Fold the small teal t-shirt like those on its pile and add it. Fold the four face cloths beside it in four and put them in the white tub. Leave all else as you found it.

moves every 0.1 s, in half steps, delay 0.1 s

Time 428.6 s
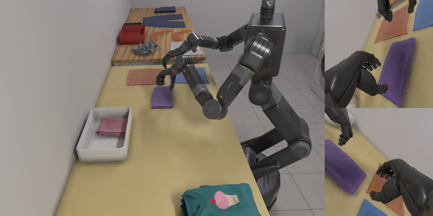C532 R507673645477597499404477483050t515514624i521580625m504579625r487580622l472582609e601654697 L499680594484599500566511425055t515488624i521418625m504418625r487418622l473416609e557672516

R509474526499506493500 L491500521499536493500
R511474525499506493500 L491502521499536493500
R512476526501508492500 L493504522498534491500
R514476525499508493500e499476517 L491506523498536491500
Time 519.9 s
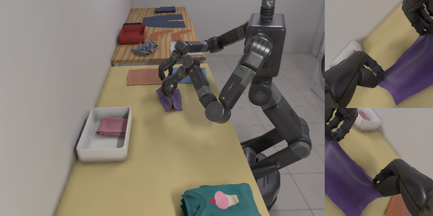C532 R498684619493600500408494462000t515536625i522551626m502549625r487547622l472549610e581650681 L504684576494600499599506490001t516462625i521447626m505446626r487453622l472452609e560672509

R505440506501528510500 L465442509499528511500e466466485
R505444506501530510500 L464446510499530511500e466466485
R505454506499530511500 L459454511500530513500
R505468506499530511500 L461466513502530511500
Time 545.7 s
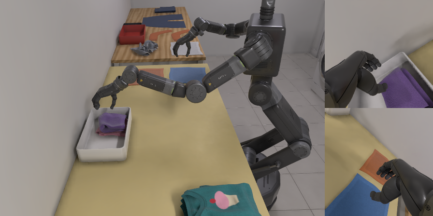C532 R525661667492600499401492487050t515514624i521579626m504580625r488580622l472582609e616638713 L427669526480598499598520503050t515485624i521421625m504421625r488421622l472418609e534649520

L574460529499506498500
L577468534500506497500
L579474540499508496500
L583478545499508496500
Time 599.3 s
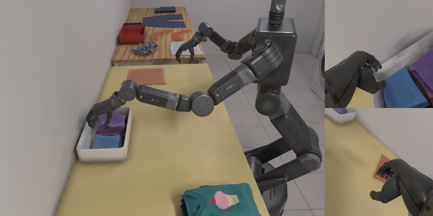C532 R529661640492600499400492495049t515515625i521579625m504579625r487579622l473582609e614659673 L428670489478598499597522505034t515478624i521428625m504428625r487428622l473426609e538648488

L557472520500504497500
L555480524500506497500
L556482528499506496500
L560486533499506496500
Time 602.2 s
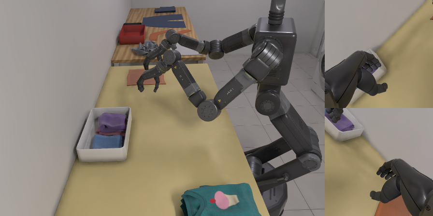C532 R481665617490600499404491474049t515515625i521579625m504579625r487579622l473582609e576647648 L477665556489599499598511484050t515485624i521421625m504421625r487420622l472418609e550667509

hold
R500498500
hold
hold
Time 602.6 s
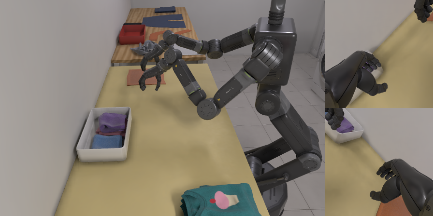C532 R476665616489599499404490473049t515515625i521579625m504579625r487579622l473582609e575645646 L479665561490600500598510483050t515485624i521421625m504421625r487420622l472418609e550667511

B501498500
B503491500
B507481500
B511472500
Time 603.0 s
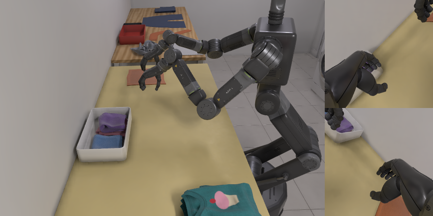C532 R476665616489599500404490473049t515515625i521579625m504579625r487579622l473582609e574645647 L479665561490600500598510483050t515485624i521421625m504421625r487420622l472418609e550667512

L502496511 B515463500
B518455500
B521447500
B523443500
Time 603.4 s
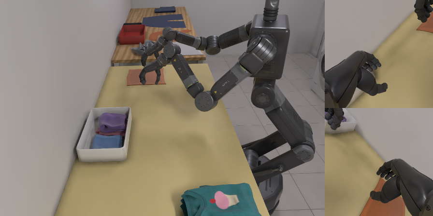C532 R475665636489599499404490473049t515515625i521579625m504579625r487579622l473582609e574645664 L478665581490600500598510482050t515485624i521421625m504421625r487420622l472418609e549667529

B524439500
B525437500
B525436500
B525437500
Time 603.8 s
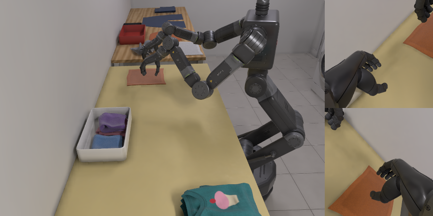C532 R474665665489599499404490473049t515515625i521579625m504579625r487579622l473582609e572645691 L477665610490600500598510482050t515485624i521421625m504421625r487420622l472418609e548667556

B524439500
B522443500
B520448500
B517456500
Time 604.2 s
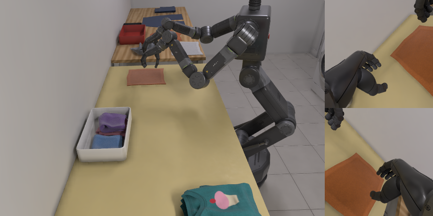C532 R473665692489599499404489473049t515515625i521579625m504579625r487579622l473582609e571645719 L476665638490600499598510483050t515485624i521421625m504421625r487420622l472418609e546667585

B515462500
B512471500
B508481500
B504491500
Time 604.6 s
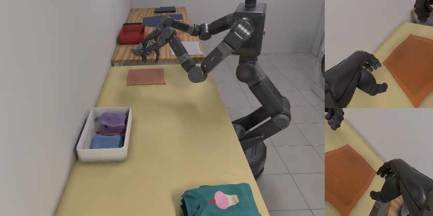C532 R472665708489599499404489473049t515515625i521579625m504579625r487579622l473582609e570645737 L475665653490600499598510483050t515485624i521421625m504421625r487420622l472418609e546667602

hold
hold
hold
hold
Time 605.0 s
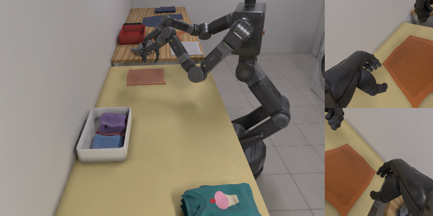C532 R472665709489599499404489472049t515515625i521579625m504579625r487579622l473582609e570645739 L475665654490600500598510483050t515485624i521421625m504421625r487420622l472418609e545667604

L501498504
hold
hold
hold
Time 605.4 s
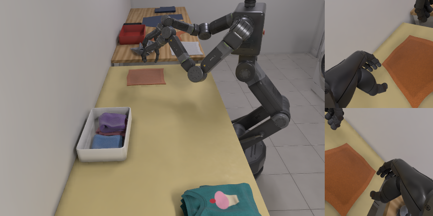C532 R472665710489599499404490473049t515515625i521579625m504579625r487579622l473582609e570645739 L475665655490600500598510482050t515485624i521421625m504421625r487420622l472418609e545667605

hold
hold
R492512497 L491512505
R480528496 L481528508
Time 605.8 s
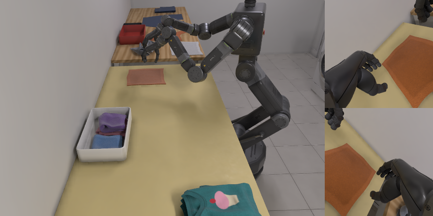C532 R472665709489599499404489473049t515515625i521579625m504579625r487579622l473582609e570645740 L475665654490600500598510483050t515485624i521421625m504421625r487420622l472418609e545667605

R471546491502498499500 L472546513
R467554489 L468556514
R468564488499496498500 L469566516500502500500
R472568489 L472568513
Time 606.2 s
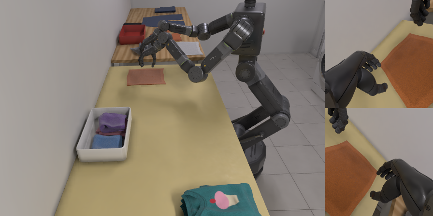C532 R466674708490600500405491472049t515515625i521579625m504579625r487579622l473582609e568644735 L469673657490600499598509483050t515485624i521421625m504421625r487420622l472418609e546668606

R478572490502498499500 L479572513500500497500
R485570489502498499500e484486472 L485570510e503504495
R491566492e485482479 L491566508e499498483
R495558497500500500500e486482478 L493558504500500500500e501500486
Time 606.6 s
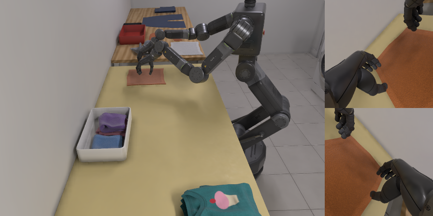C532 R461688705492600499405492470049t515515625i521579625m504579625r487579622l473582609e564643727 L464688659492600500598507482050t515485624i521421625m504421625r487420622l472418609e548669606

R497548497e488484476 L497548505e503502497
R500534497500502500500e489486481 L500536503e505506503
R503516500e492492488 L501518502500500500500e503504503
R503504500500500500500e496496493 Le500502503
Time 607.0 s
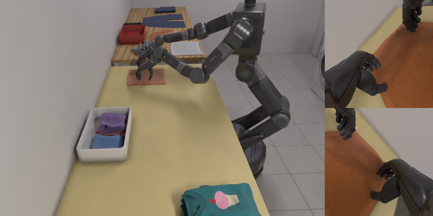C532 R460699704493600500405493470049t515515625i521579625m504579625r487579622l473582609e562640724 L463699660493600499598507482050t515485624i521421625m504421625r487420622l472418609e548670604

hold
hold
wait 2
R506496500
hold
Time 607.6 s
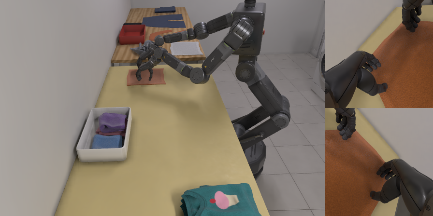C532 R460700704493600500405493470049t515515625i521579625m504579625r487579622l473582609e562639723 L463700660493600499598507482050t515485624i521421625m504421625r487420622l472418609e549670605

R507496502
hold
hold
hold
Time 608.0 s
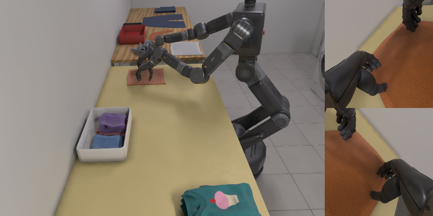C532 R460699704493600500405493470049t515515625i521579625m504579625r487579622l473582609e563640724 L463700660493600499598507482050t515485624i521421625m504421625r487420622l472418609e549670605

R501502502 L501502502
R501510502 L501510502
R503514500 L501516502
R503516500 L503516500
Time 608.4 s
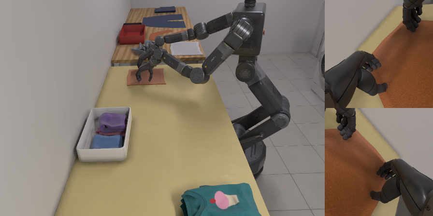C532 R460701705493600500405493470049t515515625i521579625m504579625r487579622l473582609e562640723 L463701660493600499598507482050t515485624i521421625m504421625r487420622l472418609e549670605

R503512500 L501512502
R503510500 L503512500
hold
hold
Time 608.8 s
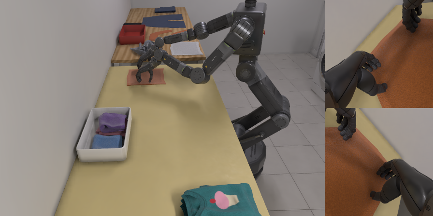C532 R460702704493600500405493470049t515515624i521579625m504579625r487579622l473582609e561639720 L463703660493600500598507482049t514485624i521421625m504421625r487420622l472418609e549670605

L500510500t501501501
Rt501499500
R503508503
hold
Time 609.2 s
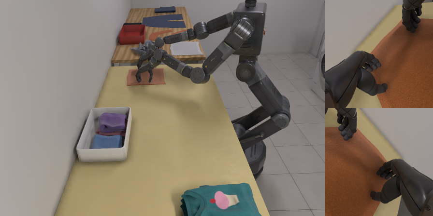C532 R460702704493600500405493470050t514514624i521579625m504579625r487579622l473582609e561638720 L463702660493600500598507482050t514486624i521421625m504421625r487420622l472418609e549670605

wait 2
Rt501505500i500495500m500495500r500495500l500494500 Lt501495500i500505500m500505500r500505500l500505500
L504510499
Rt500505500i500495500m500495500r500495500l500494500 L504508499i500505500m500505500r500505500l500505500
Rt500505500i500495500m500495500r500495500l500495500 L502508499t501495500i500505500m500505500r500506500l500505500
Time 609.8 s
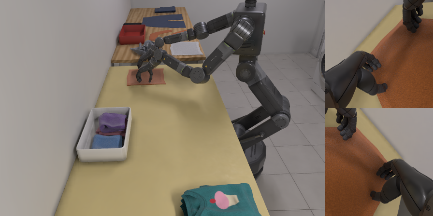C532 R460702704493600500405493470047t515515624i521577626m504577625r487577622l473579609e561638720 L463702660493600500598507482048t514486624i521423625m504423625r487423622l472421609e549670605

Ri500494500m500495500r500494500l500495500 Lt501495500i500505500m500505500r500506500l500505500
Rm500495500l500495500 Li500505500m500505500r500506500l500505500
Rt501505500i500494500m500495500r500494500l500495500 Lt501495500i500505500m500505500r500506500l500505500
Ri500494500m500495500r500494500l500495500 Lt501495500i500505500m500505500r500506500l500505500
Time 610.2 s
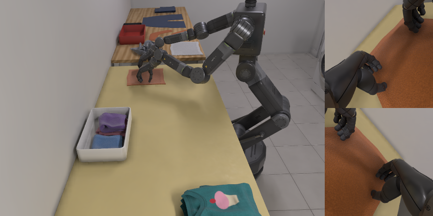C532 R460702704493600500405493470037t514518624i521569626m504570625r487570622l472571609e561638720 L463702660493600500598507482038t514483624i521430625m504430625r487431622l472428609e549670605

Rt501505500i500494500m500495500r500494500l500495500 Lt501494500i500505500m500505500r500506500l500505500
Rt500505500i500494500m500495500r500494500l500495500 Lt501494500i500505500m500505500r500506500l500505500
Rt500505500i500494500m500495500r500494500l500495500 Lt501494500i500505500m500505500r500506500l500505500
Rt500505500i500494500m500495500r500494500l500495500 Lt501494500i500505500m500505500r500506500l500505500
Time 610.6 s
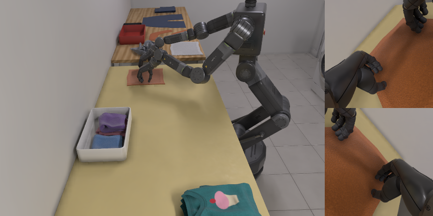C532 R460702704493600500405493470028t515521624i521563626m504564626r487563622l472565609e561638720 L463703660493600500598507482029t514479624i521436625m504436625r487438622l472434609e549670605

Rt501506500i500494500m500494500r500494500l500495500 L502510499t501494500i500506500m500505500r500506500l500505500
R501508502t501506500i500493500m500494500r500494500l500495500 Lt501494500i500506500m500505500r500506500l500505500
Rt501506500i500493500m500494500r500494500l500495500 Lt501493500i500506500m500505500r500506499l501505500
Rt501506500i500493499m500494500r500494500l500495500 L502508499t501493500i500506500m500505500r500506499l501505500
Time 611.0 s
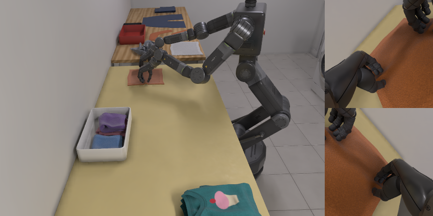C532 R460702704493600500405493470016t514525624i521556626m504558626r487556622l472559609e561638720 L463703660493600500598507482018t514475625i521442626m504442625r487445622l472440609e549670605

Rt501506500i500492498m500494500r500494500l500495500 Lt501493500i500507500m500505500r500506500l500505500
Rt500507500m500494499r500495499l501495500 Lt501493500i500507499m500505500l500505500
Rt500507500m500494500l501495500 L502510499t500493500i500508498m500506500l500505500
Rt501509498i500496499m500497499 Lt500492499m500506499l500505500
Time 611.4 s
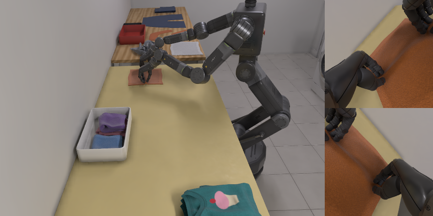C532 R460702704493600500405493470007t515529625i521550626m504552626r487549622l472554609e561638720 L463702660493600500598507482008t515470625i521447626m504447626r487451622l472445609e549670605

Rt502524492i499488495m501493496l500497500 Lt500495499i500503499m500501499
Rt504537483i498481490m501489493 Lt502481494i499510496m500505497
Rt505540481i496479489m501488494 Lt503468486i498518492m501509495
Lt505459480i497522489m501512494
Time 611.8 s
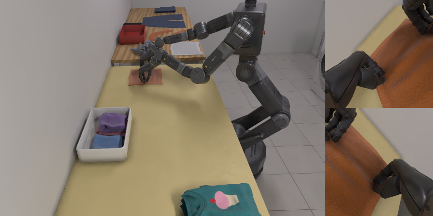C532 R460702704492600500405493470002t516531625i522548625m504549626r487547621l472549609e561638720 L463702660492600500598507482003t515468625i521450626m504449626r487453622l472451609e549670605

Rm501488493 Lt505460480
Rt504540481m500487493
Rm500486493 Lt505460479i497523488
Rt505540480 Lt505460480m503511494
